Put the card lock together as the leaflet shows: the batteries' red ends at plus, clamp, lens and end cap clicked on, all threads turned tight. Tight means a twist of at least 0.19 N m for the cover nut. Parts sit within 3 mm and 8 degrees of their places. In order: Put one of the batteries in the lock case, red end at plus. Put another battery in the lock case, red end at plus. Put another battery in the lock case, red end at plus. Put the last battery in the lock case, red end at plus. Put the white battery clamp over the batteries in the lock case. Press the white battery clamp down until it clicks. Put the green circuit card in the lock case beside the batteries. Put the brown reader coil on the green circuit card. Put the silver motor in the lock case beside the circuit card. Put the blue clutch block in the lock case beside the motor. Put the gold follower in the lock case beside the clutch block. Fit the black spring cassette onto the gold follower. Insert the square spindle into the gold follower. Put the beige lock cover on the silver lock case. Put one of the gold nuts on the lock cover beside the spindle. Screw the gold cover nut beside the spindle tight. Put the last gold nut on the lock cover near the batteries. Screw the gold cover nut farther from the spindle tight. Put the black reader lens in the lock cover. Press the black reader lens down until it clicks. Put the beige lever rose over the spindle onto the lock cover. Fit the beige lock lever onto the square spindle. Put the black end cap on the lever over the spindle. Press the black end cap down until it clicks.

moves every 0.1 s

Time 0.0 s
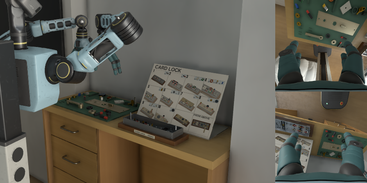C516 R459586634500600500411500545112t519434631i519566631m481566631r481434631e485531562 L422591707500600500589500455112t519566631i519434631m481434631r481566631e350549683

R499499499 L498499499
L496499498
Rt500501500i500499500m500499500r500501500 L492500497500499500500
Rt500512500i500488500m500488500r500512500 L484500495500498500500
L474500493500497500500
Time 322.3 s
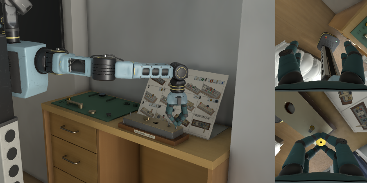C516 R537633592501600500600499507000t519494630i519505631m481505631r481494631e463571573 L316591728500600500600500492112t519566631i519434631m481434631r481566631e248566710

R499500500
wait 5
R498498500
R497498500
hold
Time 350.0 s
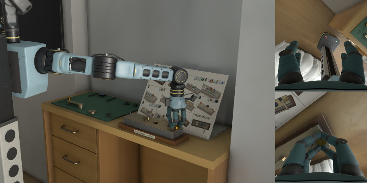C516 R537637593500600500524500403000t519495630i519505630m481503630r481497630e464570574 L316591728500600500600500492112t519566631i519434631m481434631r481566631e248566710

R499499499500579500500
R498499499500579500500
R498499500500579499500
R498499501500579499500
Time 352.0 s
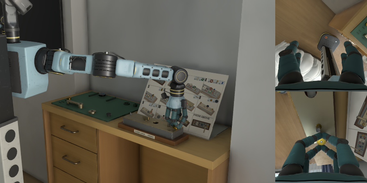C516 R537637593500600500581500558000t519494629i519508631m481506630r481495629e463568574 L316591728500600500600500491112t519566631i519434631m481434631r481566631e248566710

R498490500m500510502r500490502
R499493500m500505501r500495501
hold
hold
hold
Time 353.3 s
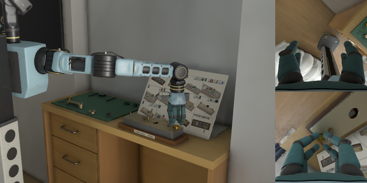C516 R537633593500600500470500596009t518488631i519513631m481513631r481488631e463568574 L316591728500600500600500492112t519566631i519434631m481434631r481566631e248566710

R499499500500421499500e500502499
R499499500500421499500
R498499500500421499500
R498499500499421500500
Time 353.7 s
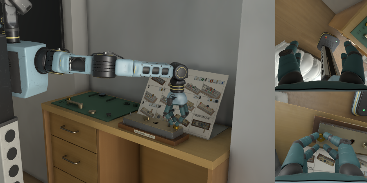C516 R537633593500600500407500537009t518488631i519513631m481513631r481488631e463569573 L316591728500600500600500492112t519566631i519434631m481434631r481566631e248566710

R499499500499421500500e500503500
R499499500500421500500
R499499499500421500500
R499499499500421499500
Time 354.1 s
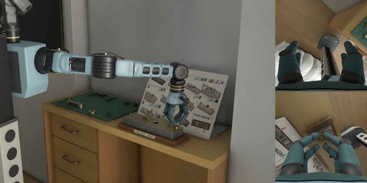C516 R537633593500600500413500451009t518488631i519513631m481513631r481488631e463569574 L316591728500600500600500492112t519566631i519434631m481434631r481566631e248566710

R499499499500421499500
R499499500500421499500e500501499
R499499499500421500500
R499499499500421500500
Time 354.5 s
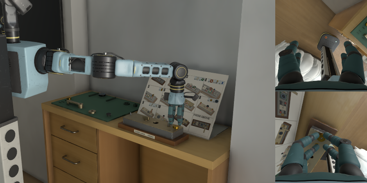C516 R537633593500600500484500401009t518488631i519513631m481513631r481488631e463569573 L316591728500600500600500492112t519566631i519434631m481434631r481566631e248566710

R499499499500421500500
R499499500500421500500e501503500
R499499500500421500500
R499500500500421500500t500505500i500495500m500495500r500505500
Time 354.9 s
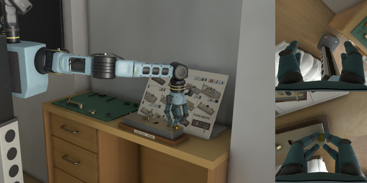C516 R537633593500600500567500425009t518488631i519513631m481513631r481488631e463570573 L316591728500600500600500492112t519566631i519434631m481434631r481566631e248566710

R499504500500422500500
R499509500500426500500t500505500m500495500
R499511500500446500500t500505500i500495500m500495500r500505500
R498511499t500501500i500499500m500499500r500501500
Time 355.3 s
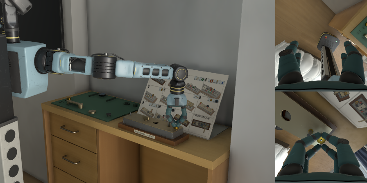C516 R537635593500600500600500498000t518493631i519508631m481508631r481492631e463570574 L316591728500600500600500492112t519566631i519434631m481434631r481566631e248566710

R499508499500488500500t500508497i500488495m500488495r500512495
R499504499500501500500t500517490i500474485m500475485r500525485e500503500
R499501500500524500500t500520488i500471481m500471481r500529481e499505499
R499499500500549500500t500520488i500471480m500471480r500529480
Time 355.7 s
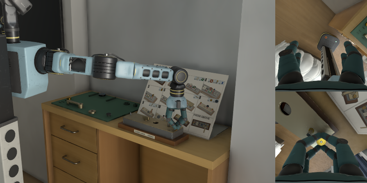C516 R537637593500600500600500501000t518496630i519506631m481504630r481496630e463571574 L316591728500600500600500492112t519566631i519434631m481434631r481566631e248566710

R499499500501567500500i500470480r500528481
R499499500500576499500t500520488i500469478m500470478r500530478
R499499500500578499500t500522486i500466474m500467475r500532475
R499499500500579500500t500523484i500465471m500466472r500534472
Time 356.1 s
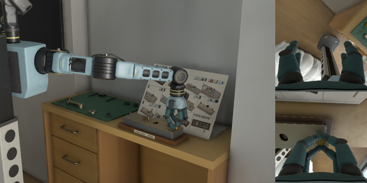C516 R537637593500600500571500430000t519498629i519505630m481504630r481497630e463570574 L316591728500600500600500492112t519566631i519434631m481434631r481566631e248566710

R499499500501579500500i500465471
R499499500500579500500m500465471e499502499
R499499499500579500500t499521486
R499499499500579500500r500533473
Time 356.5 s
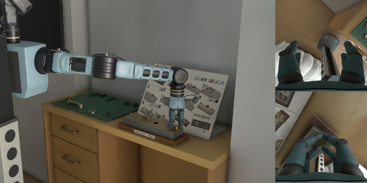C516 R537637593500600500490500400000t519499628i519506631m481504630r481498629e464570574 L316591728500600500600500492112t519566631i519434631m481434631r481566631e248566710

R498499499500579500500
R498499500500579500500i500463470
R498499499500579500500
R498499500500579500500e500499500
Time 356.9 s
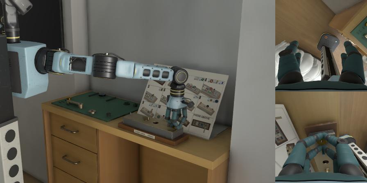C516 R537637593500600500417500445000t519499628i519507632m481505631r481499629e464569574 L316591728500600500600500492112t519566631i519434631m481434631r481566631e248566710

R498499500500579500500
R498499500500579500500
R498499500500579500500m500463470
R498499500500579500500r500530475e499501499
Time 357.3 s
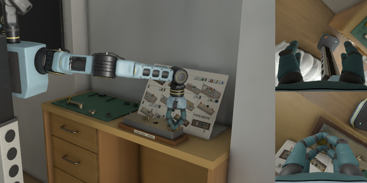C516 R537637593500600500405500530000t519499628i519508632m481506631r481501628e463569574 L316591728500600500600500492112t519566631i519434631m481434631r481566631e248566710

R499499500500579500500i500461469
R499499500501579500500
R499500500501579500500m500462469r500529476
R499500499501579500500
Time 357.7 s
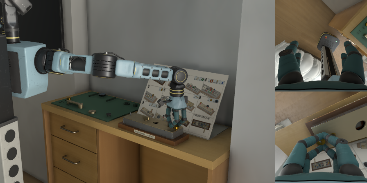C516 R537637593501600500464500593000t519501627i519507632m481508632r481501627e463569574 L316591728500600500600500492112t519566631i519434631m481434631r481566631e248566710

R499500499500579500500e501499501
R499500500500579500500t500518488i500462469r500528477
R499500500500579500500t500511493i500469478m500468478r500520486
R498499499501575500500t500498500i500487492m500487492r500502498e500500499
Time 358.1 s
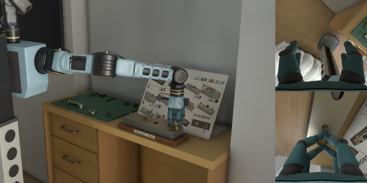C516 R537637593501600500550500587000t519501627i519509632m481509632r481501627e464568574 L316591728500600500600500492112t519566631i519434631m481434631r481566631e248566710

R498495499501555500500t500488504i500502498m500502498r500488504
R497490499t500487505i500504499m500503499r500486505
R497490499500512500500t500490504m500502499
Rt500495501i500503500r500493502
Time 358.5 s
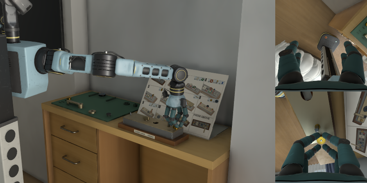C516 R537635593500600500584500554006t519489631i519511631m481511631r481490631e463568574 L316591728500600500600500492112t519566631i519434631m481434631r481566631e248566710

hold
hold
hold
hold
R499496500
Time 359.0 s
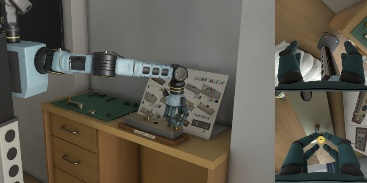C516 R537635593500600500584500554009t519487631i519512631m481512631r481487631e463568574 L316591728500600500600500492112t519566631i519434631m481434631r481566631e248566710

R499492500
R499490500
R499489499500498500500
R499488499500490500500
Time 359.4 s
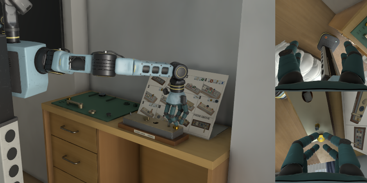C516 R537632593500600500584500554009t519487631i519512631m481512631r481487631e463568574 L316591728500600500600500492112t519566631i519434631m481434631r481566631e248566710

R499487499500479500500t500494500i500506500m500506500r500494500
R500489500500465500500t500487500i500513500m500513500r500487500
R500490501500455501500
R501493501500448501500
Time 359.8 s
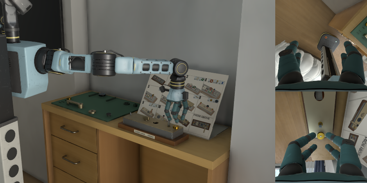C516 R537629593500600500563500578028t519477631i519521631m481521631r481478631e463567574 L316591728500600500600500492112t519566631i519434631m481434631r481566631e248566710

R501494501500446501500e504504504
R501496500500445501500e504505504
R501496500500445501500
R500497500500444500500
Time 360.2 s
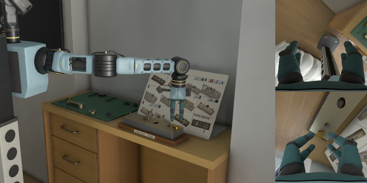C516 R538627593499600500506500600035t519474631i519525631m481525631r481475631e464568575 L316591728500600500600500492112t519566631i519434631m481434631r481566631e248566710

R500497501500444500500
R500498501500444500500
R501498500499445501500
R501498500499445501500
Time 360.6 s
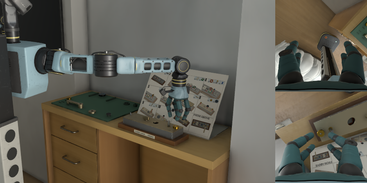C516 R538627594498600499446500584035t519474631i519525631m481525631r481474631e465568576 L316591728500600500600500492112t519566631i519434631m481434631r481566631e248566710

R501499500499445500500
R500499500499445500500
R500499500499445500500e500504499
R500499500499445500500
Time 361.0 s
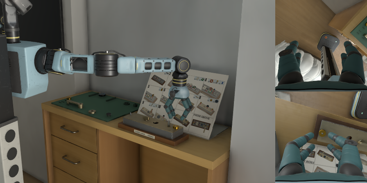C516 R539626594499600497407500537035t519474631i519525631m481525631r481474631e465568576 L316591728500600500600500492112t519566631i519434631m481434631r481566631e248566710

R501499501499445500500
R501500500499445500500
R501500500499445500500
R500501500500444499500
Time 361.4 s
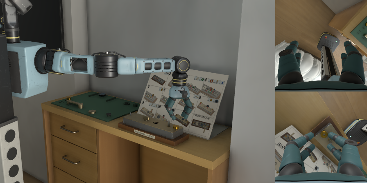C516 R539627594501600496403500475035t519474631i519525631m481525631r481474631e465569576 L316591728500600500600500492112t519566631i519434631m481434631r481566631e248566710

R500501500500444499500
R500501500500444499500
R500501500499445499500
R501502501499445499500
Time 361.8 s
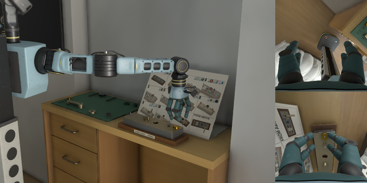C516 R540627594504600497436500423035t519474631i519525631m481525631r481474631e464568575 L316591728500600500600500492112t519566631i519434631m481434631r481566631e248566710

R501503501499445499500e497502497
R500504500500445499500
R500505500500446499500
R500506499500451499500
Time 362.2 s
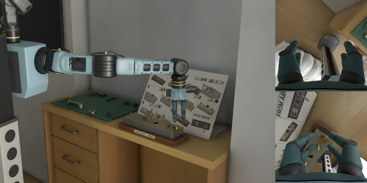C516 R540629595506600500493500400035t519474631i519525631m481525631r481474631e464568574 L316591728500600500600500492112t519566631i519434631m481434631r481566631e248566710

R500507499500458499500
R500507499500469499500
R500507500500480500500
R500505500500489500500
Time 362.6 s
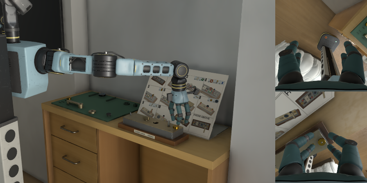C516 R541631595506600502533500406035t519474631i519525631m481525631r481474631e464569574 L316591728500600500600500492112t519566631i519434631m481434631r481566631e248566710

R499504500
hold
hold
R499500499
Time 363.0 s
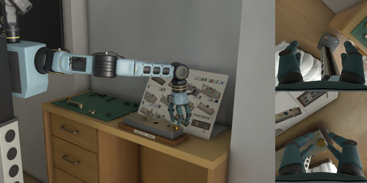C516 R541633595506600502537500407035t519474631i519525631m481525631r481474631e464569575 L316591728500600500600500492112t519566631i519434631m481434631r481566631e248566710

hold
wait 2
R499504500
R500508500
R500510500
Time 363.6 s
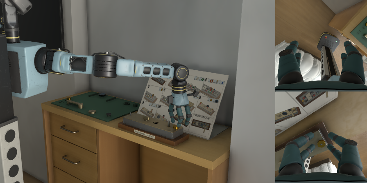C516 R541634595506600502537500407035t519474631i519525631m481525631r481474631e464569575 L316591728500600500600500492112t519566631i519434631m481434631r481566631e248566710

R500509500
R499506500
R499504500
hold
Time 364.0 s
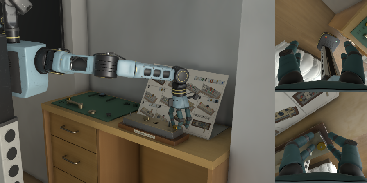C516 R541637595506600502537500407035t519474631i519525631m481525631r481474631e465569576 L316591728500600500600500492112t519566631i519434631m481434631r481566631e248566710

hold
hold
Rt500505500i500495500m500495500r500505500
hold
Ri500495500m500495500r500505500
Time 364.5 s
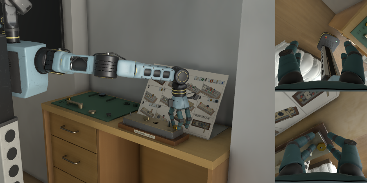C516 R541637595506600502537500407029t519478631i519523631m481522631r481477631e465569576 L316591728500600500600500492112t519566631i519434631m481434631r481566631e248566710

Rt500505500i500495500m500495500r500505500
Rt500506498i500490497m500490497r500510497
Rt500515495i500477491m500477491r500523491
Rt500519491i500470484m500469484r500530484
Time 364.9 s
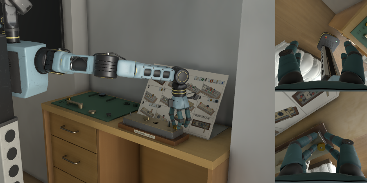C516 R541637595506600502537500407011t519485629i519512629m481518631r481482630e465569576 L316591728500600500600500492112t519566631i519434631m481434631r481566631e248566710

Rt500512495i500480490m500474488r500525488
Rt500491504i500514506m500500501r500499501
Rr500499501
Rt500491504
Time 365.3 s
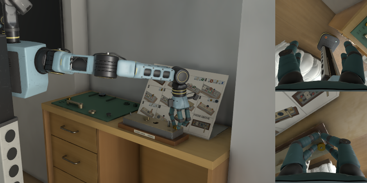C516 R541637595506600502537500407008t519486630i519510629m481519632r481482631e465569576 L316591728500600500600500492112t519566631i519434631m481434631r481566631e248566710

Rm500498500
Rt500499500
Rm500497499r500502500
hold
R499499499500502500500t500502500i500496499m500494498r500505499
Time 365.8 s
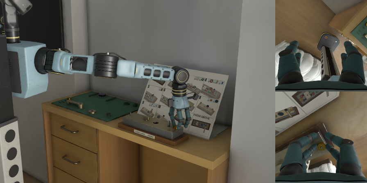C516 R541637595506600502537500407019t519483631i519517631m481519632r481481632e465569576 L316591728500600500600500492112t519566631i519434631m481434631r481566631e248566710

R499499499500504500500t500506498i500490497m500488496r500511496
R499499499500506500500t500510496i500483493m500481493r500518493
R499499499500507500500t500510496i500484493m500479492r500519492
R499499499500508500500t500496502i500506502m500497500r500502500
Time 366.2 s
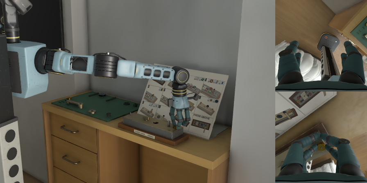C516 R541637594506600502531500405000t519491628i519504626m481518631r481483631e465569576 L316591728500600500600500492112t519566631i519434631m481434631r481566631e248566710

R499499498500508500500
R499499498500509499500
R499499498500508499500m500495498r500503499
R499500499500508500500r500504499
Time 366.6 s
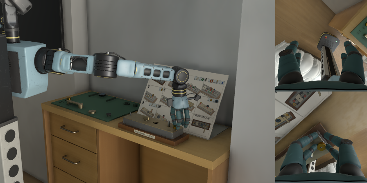C516 R541637594506600501522500402015t519484631i519515631m481519632r481482632e465569576 L316591728500600500600500492112t519566631i519434631m481434631r481566631e248566710

R499500499500508500500m500494498
R499499499500508500500m500494498r500505499
R499499499500508500500m500493498r500505499
R499499499500508500500m500492498r500506498
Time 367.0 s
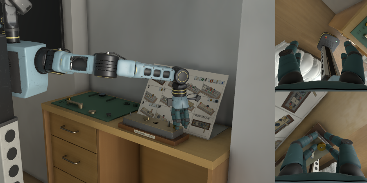C516 R542637594506600500513500401015t519484631i519515631m481519632r481482632e465569576 L316591728500600500600500492112t519566631i519434631m481434631r481566631e248566710

R499499499500508500500e500505499
R499499498500508500500m500491497r500506498
R499499498500508500500m500490497r500507498
R499499498500508500500
